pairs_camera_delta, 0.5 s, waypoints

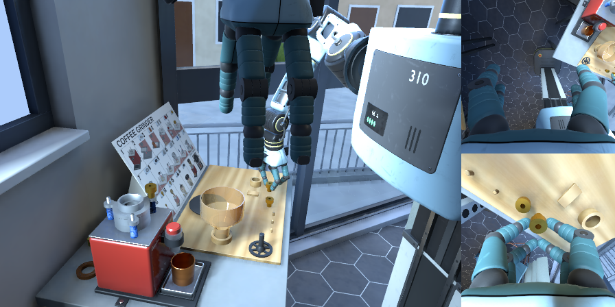R 145 97 1092, 6 89 46, -49 -38 79, 20, tips 19 -18 131, 19 19 131, -19 6 127, -19 -7 127. L 25 -31 308, -3 91 42, -17 -41 89, 112, tips 19 66 131, 19 -66 131, -19 -66 131, -19 66 131. Base. Camera 605, 3 -91 -42

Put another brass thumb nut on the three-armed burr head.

R: position x=-159 y=-44 z=-132 rotation rx=+0.6 ry=-29.2 rz=-13.4 grip=-15 thumb thumb_x=+0 thumb_y=+9 thumb_z=-3 index index_x=+0 index_y=-14 index_z=-5 middle middle_x=+0 middle_y=-2 middle_z=-1 ring ring_x=+0 ring_y=+1 ring_z=-1 | L: position x=+0 y=+0 z=-1 rotation rx=+0.1 ry=+0.0 rz=+0.1 | base forward=+0 left=+0 turn_left=+0.0
